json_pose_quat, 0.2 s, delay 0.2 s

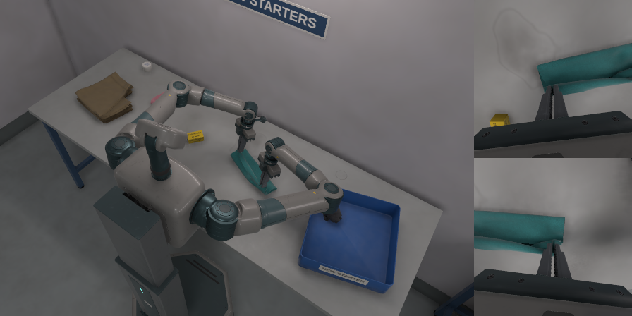R 521 -145 67, -13 7 -99, -47 -88 0, 7. L 625 63 79, -14 7 -99, -47 -88 0, 5. Base. Camera -419 -627 1565, 52 35 -78, 58 -81 2
{"right": {"position": [0.521, -0.145, 0.067], "rotation": [0.016, -0.968, 0.241, 0.073], "gripper": 0.007}, "left": {"position": [0.625, 0.063, 0.079], "rotation": [0.017, -0.967, 0.241, 0.076], "gripper": 0.005}, "base": [0.000, 0.000, 0.000]}

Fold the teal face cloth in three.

{"right": {"position": [0.548, -0.160, 0.045], "rotation": [0.038, -0.960, 0.239, 0.144], "gripper": 0.004}, "left": {"position": [0.662, 0.044, 0.052], "rotation": [0.038, -0.959, 0.238, 0.150], "gripper": 0.006}}
